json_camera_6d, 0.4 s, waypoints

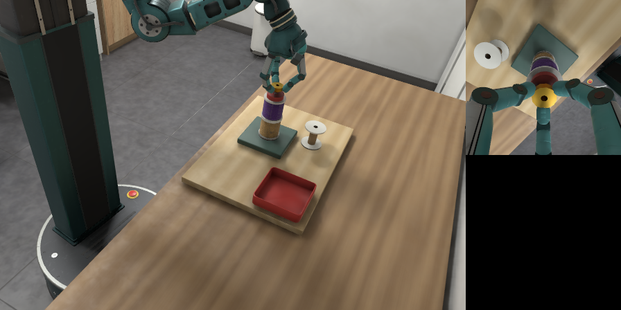R 114 -177 1017, -8 75 65, -93 -29 22, 26, tips 0 -20 151, 19 11 152, -18 11 152. Base. Camera 1520, 9 -75 -65
{"arm": {"position": [0.114, -0.177, 1.017], "rotation": [-0.358, 0.587, -0.726, -0.930, -0.295, 0.220], "gripper": 0.026, "thumb": [0.000, -0.020, 0.151], "index": [0.019, 0.011, 0.152], "middle": [-0.018, 0.011, 0.152]}, "base": [0.000, 0.000, 0.000]}

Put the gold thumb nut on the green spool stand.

{"arm": {"position": [0.114, -0.176, 1.018], "rotation": [-0.583, 0.494, -0.645, -0.808, -0.435, 0.397], "gripper": 0.031, "thumb": [0.000, -0.023, 0.152], "index": [0.022, 0.013, 0.152], "middle": [-0.021, 0.012, 0.152]}, "base": [0.000, 0.000, 0.000]}
